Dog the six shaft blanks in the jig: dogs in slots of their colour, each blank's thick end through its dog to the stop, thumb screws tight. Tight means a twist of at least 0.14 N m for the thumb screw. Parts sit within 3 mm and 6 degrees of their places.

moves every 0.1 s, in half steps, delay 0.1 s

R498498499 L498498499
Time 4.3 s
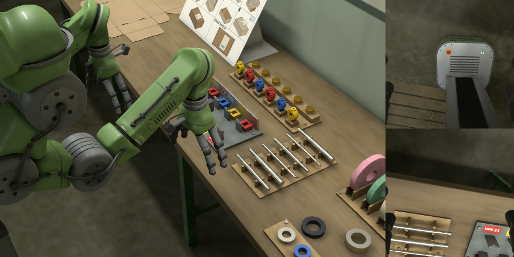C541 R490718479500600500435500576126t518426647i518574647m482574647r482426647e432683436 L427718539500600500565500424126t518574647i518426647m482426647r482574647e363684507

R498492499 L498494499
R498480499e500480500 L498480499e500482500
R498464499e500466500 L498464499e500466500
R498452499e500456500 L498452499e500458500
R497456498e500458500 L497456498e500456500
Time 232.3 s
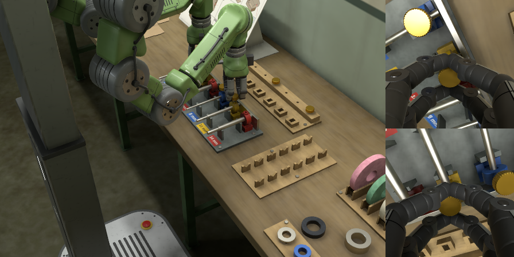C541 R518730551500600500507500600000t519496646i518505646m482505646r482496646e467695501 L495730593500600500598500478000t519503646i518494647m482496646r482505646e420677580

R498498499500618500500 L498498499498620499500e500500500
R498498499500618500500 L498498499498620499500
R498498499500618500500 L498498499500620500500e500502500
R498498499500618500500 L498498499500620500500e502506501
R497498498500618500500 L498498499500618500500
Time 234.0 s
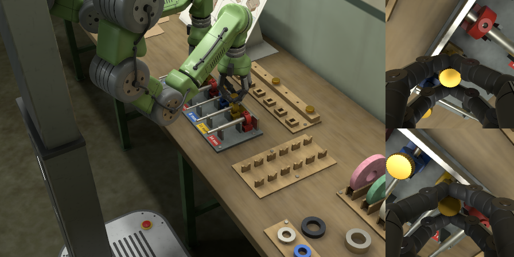C541 R518730551500600500595500468001t519491646i518508645m482508646r482492646e467695501 L495730593500600499453499412001t519508646i518492646m482492646r482508646e419673580

Ri500505502r500496501 Lt500504501m500496501r500504501
Ri500504501m500503500 Lt500503501r500503501
R499500497500494500500i500504501 L498500499500496500500
R499500497500456500500 L498500499500458500500
R498500499500412500500 L498500499502412501500t499500500
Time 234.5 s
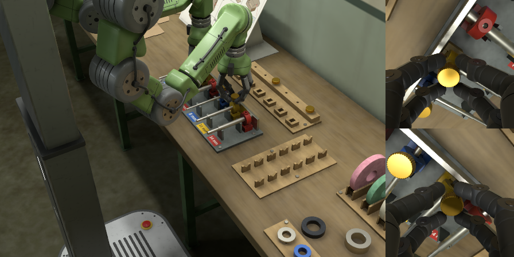C541 R518730551500600500598500480009t519488647i518513647m482513647r482488647e467695500 L495730593500600499463499407009t519513647i518488646m482488647r482513647e419673580

R498500499500388500500i500499500m500499500 L498498499502386501500t500499500r500499500
R498498499500382500500 L498498499500380500500
R498498499499382502500 L497498501501380498500
R497498501499382502500 L497498501502382501500
R498498499502384501500 L498500499500382500500
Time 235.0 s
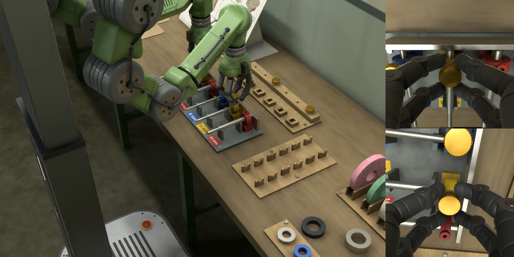C541 R518730551500600499566501575009t519488647i518513647m482512647r482488647e466691500 L495730593499600500563500422009t519512647i518488646m482488647r482512647e420678580

R498500499502382501500 L500500500500380500500
R498500499500382500500 L498500499500380500500
R498498499500382500500 L498498499502380501500
R498498499500382500500 L498498499502380501500
R498500499500382500500 L498498499500380500500
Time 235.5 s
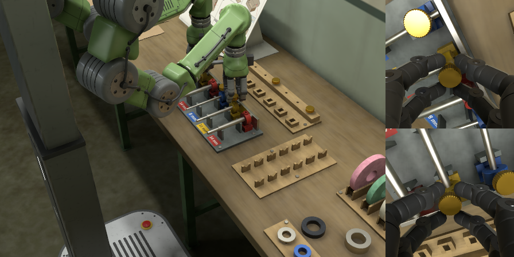C541 R518730551500600500466500594009t519488647i518513647m482512647r482488647e465686499 L495730593500600500598500520009t519512647i518488646m482488647r482512647e421684580

R498500499500382500500 L498500499500380500500
R498498499500382500500 L498500499500382500500
R498498499500382500500 L498500499500382500500
R498498499500382500500 L498498499500382500500
R498500499502382501500 L498498499500380500500e506510501
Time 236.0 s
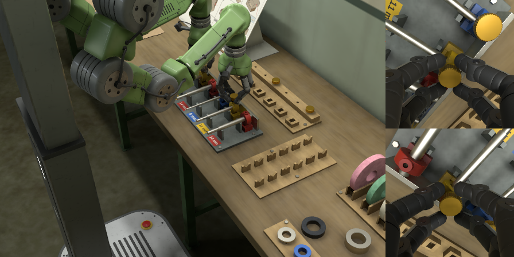C541 R518730551500600499401500514009t519488647i518513647m482512647r482488647e464681498 L495730593500600500528500596009t519512647i518488646m482488647r482512647e422690580

R498498499502382501500e498490499 L498498499500380500500e504500500
R498498499500382500500e500500500 L498500499499380502500e502496501
R497500501500382500500 L498500499499382502500
R499498502500382500500e497474498 L498500499500380500500
R498498499500382500500 L500498500502380501500
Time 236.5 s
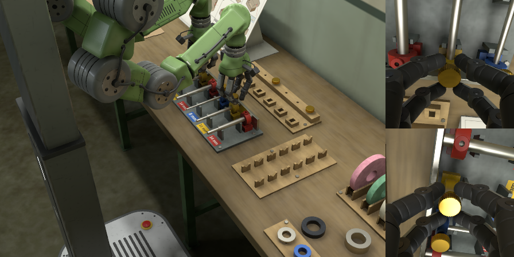C541 R518730551499600499440499420009t519488647i518513647m482512647r482488647e464678498 L495730593500600500428500569009t519512647i518488646m482488647r482512647e423691581

R498498499500382500500e498492499 L498498499502382501500
R498500499502382501500 L498498499500382500500
R498500499502382501500 L498500499500380500500
R498498499500382500500 L498498499500380500500
R498500499500382500500 L497500501500382500500
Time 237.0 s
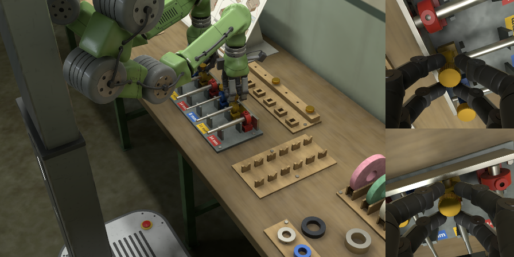C541 R518730551499600499542500409009t519488647i518513647m482512647r482488647e463674497 L495730593500600500405499468009t519512647i518488646m482488647r482512647e424695581

R498498499502382501500e501516503 L497500501500382500500e494482499
R498498499502382501500 L498498499500380500500e496482500
R498498499501386498500 L499498497501384498500
R498500499500426500500 L498500499501424498500
R498500499500470500500 L498500499500470500500
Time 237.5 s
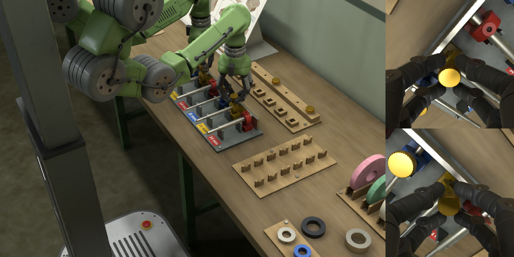C541 R518730551500600500598500482009t519488647i518513647m482512647r482488647e463674497 L495730593500600500472500404009t519512647i518488646m482488647r482512647e424694581

R498498499500494500500
R498498499 L498498499500500500500
hold
Rt500503500i500497500m500498500r500503500 Lt500497500i500502500m500502500r500497500
Rt500506500i500494500m500495500r500505500 Lt500495500i500505500m500505500r500494500
Rm500495500r500506500 L497498501t500495500
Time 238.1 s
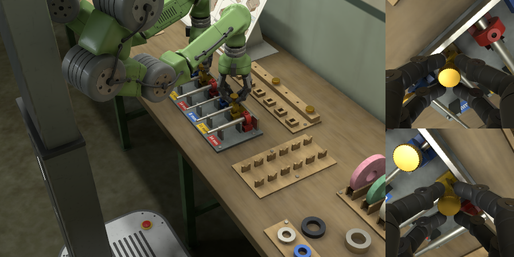C541 R518730551500600500599500485006t519489647i518511647m482511647r482489647e463674497 L495730593500600500475500403006t519511647i518488646m482489647r482511647e424694581

Rt500505500i500494500m500495500r500506500 Lt500495500i500505500m500505500r500494500
Rt499504498i500494497m500495497r500506497 Lt500496500i500505500m500504500
Rt499514493i500479489m500480490r500520489 Lt500492496i500512495m500512495r500487494
Rt500523486i500467479m500468480r500532479 Lt500483491i500524487m500524487r500475486
Rt500526484i500464475m500465476r500535476 Lt500481490i500526485m500527485r500473484
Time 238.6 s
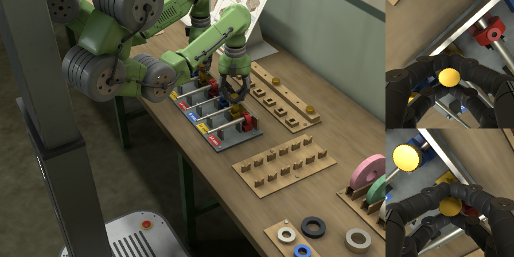C541 R518730551500600500599500485000t519495646i518505646m482506646r482495646e463674497 L495730593500600500475500403000t519505646i518494646m482494647r482505647e424694581

Ri500465476 Lt500481490i500526485m500527484r500473484
Rm500467478
hold
hold
R497496501500506500500 L498498499500506500500
R498496499500544500500e502516501 L498498499500544500500
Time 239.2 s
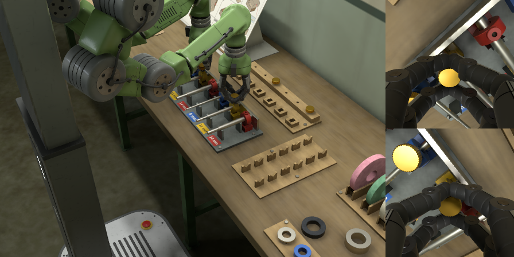C541 R518730551500600500599500483000t519496646i518505646m482505645r482496646e463674497 L495730593500600499473499404000t519504646i518494646m482494647r482505647e424694581

R498498499500588500500 L498498499500588500500
R498498499500612500500r500533477 L498498499500614500500
R498498499498616499500 L497498501500618500500t499480489i500529482m500530482r500470481
R498498499498618499500 L497498501501618498500t499478487i500532479m500532479r500467478
R497498501501618498500 L498498499499620497500t499476485i500535476m500535476r500464475
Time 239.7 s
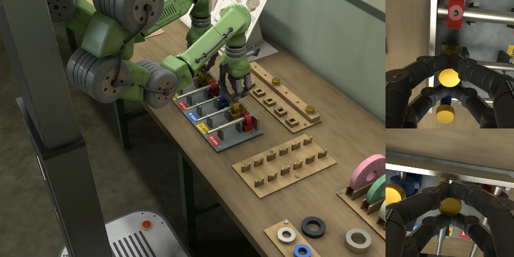C541 R518730551499600499545500411000t519496646i518505646m482505645r482496646e464680498 L495730593500600500406500465000t519504646i518494646m482495646r482505647e423690580

R498498499501618498500 L498498499500620500500
R497498498500618500500 L498498499500618500500
R498498499500620500500 L498498499500620500500
R498498499498620499500 L498498499500620500500
R498498499498618499500 L498498499500620500500
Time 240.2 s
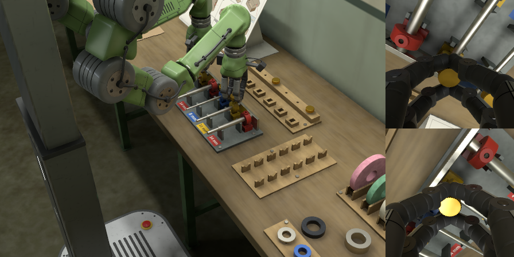C541 R518730551500600500442500418000t519496646i518505646m482505645r482496646e464685498 L495730593500600500426500567000t519503646i518494646m482495646r482505647e421686580

R498498499500618500500 L498498499500620500500
R498498499500618500500 L497498501500620500500
R498498499500618500500 L498498499500620500500
R498498499500618500500 L498498499498618499500
R498498499498618499500 L498498499498620499500
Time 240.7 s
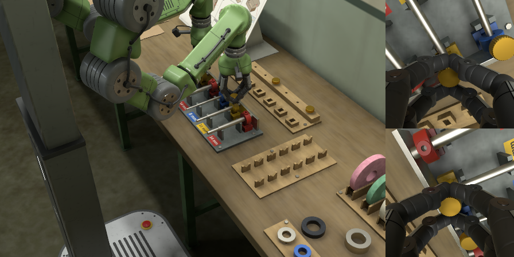C541 R518730551500600500401500512000t519496646i518505646m482505645r482496646e465691499 L495730593500600500525500597000t519503646i518494646m482495646r482505647e421681580

R498498499498618499500 L497498501500620500500
R498498499500618500500 L496498500501620498500e496470500
R498498499500620500500 L497498498501620498500e496480500
R498498499500618500500 L498498499500618500500
R497498501500618500500 L498498499500618500500e502502501
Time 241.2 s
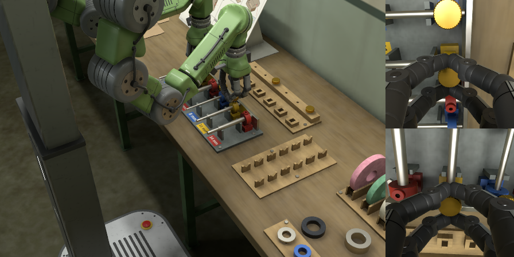C541 R518730551500600500464500593000t519496646i518505646m482505645r482496646e467695500 L495730593499600500597501522000t519503646i518494646m482495646r482505647e420676580

R498498499500618500500 L497498501500620500500
R498498499500618500500 L497498501500620500500e500502500
R498498499500618500500 L497498501498620499500e500506500
R498498499500618500500 L498500499498620499500
R498498499498618499500 L498500499500620500500e500500500
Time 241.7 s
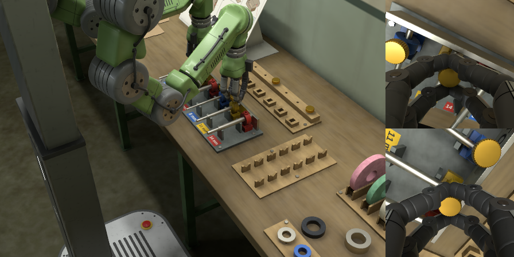C541 R518730551499600500565501576000t519496646i518505646m482505645r482496646e467695501 L495730593500600499565500424000t519503646i518494646m482495646r482505647e420676580

R498498499498618499500 L498498499501620498500
R498498499501618498500e493478496 L497498501498618499500e500502500
R498498499501612498500e493478493 L497498501500612500500e502506501
R498498499501604498500 L498500499500604500500
R498498499500578500500 L497500498500580500500
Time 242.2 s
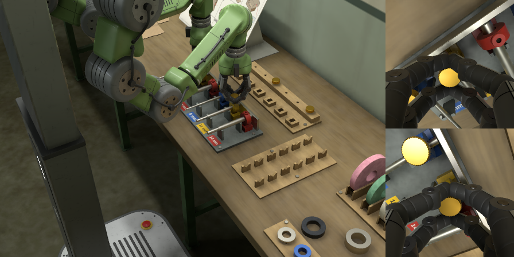C541 R518730551500600500599500484000t519496646i518505646m482505645r482496646e466693500 L495730593500600500468500405000t519503646i518494646m482495646r482505647e420676580

R498498499500540500500 L498498499500540500500
Lt500479487i500532479m500532479r500467478
Lt500483491i500526485m500526485r500473484
hold
Rt499522487i500468479m500470480r500530480 Lt499485492i500524487m500523487r500476486
Rt500511494i500482490m500483491r500516491 Lt499494496i500512493m500512493r500488493
Rt500497499i500500498m500500499r500499499 Lt499504500i500499499m500498499r500502499
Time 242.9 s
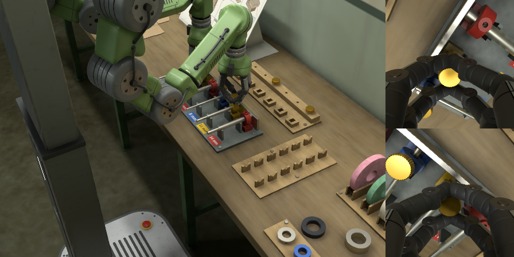C541 R518730551500600500595500467000t519496646i518505646m482506646r482496646e466694500 L495730593499600500452500412000t519504646i518494646m482495647r482505647e419673580

Rt500492501i500507501m500506501r500492501 Lt500508500i500494500m500493500r500507500
Rm500506501 Lr500506500
Ri500505501 Lt500505501r500505500
Rt499498500r500496500 Lt500503500r500503500
Rr500499500 Lt500501500r500501500
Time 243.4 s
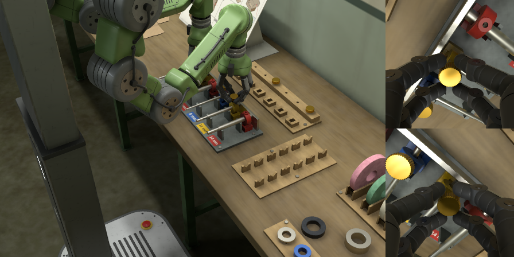C541 R518730551500600500595500467008t519488647i518512647m482511646r482488646e466693500 L495730593499600500452500412008t519512647i518488646m482488647r482512646e419673580

R498500499500474500500 L498500499500474500500
R498500499500428500500 L498500499500428500500t500499500
R498498499500396500500 L498498499500394500500
R498498499500384500500 L497500501500382500500
R498498499500382500500 L498500499500382500500
